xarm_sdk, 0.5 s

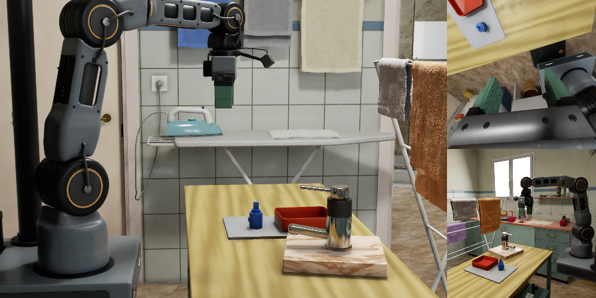R 377 235 357, 0 0 -100, -12 -99 0, 72. Base. Camera 272 -1264 493, 7 98 -16, 100 -7 0
arm.set_servo_cartesian([376.7, 235.4, 356.6, -179.8, 0.2, -7.0])
arm.set_gripper_position(651)
base.move(0.0, 0.0, 0.0)

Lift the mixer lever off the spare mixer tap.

arm.set_servo_cartesian([475.3, 187.1, 285.4, -179.6, -0.1, -10.4])
base.move(0.2, 0.0, 0.0)
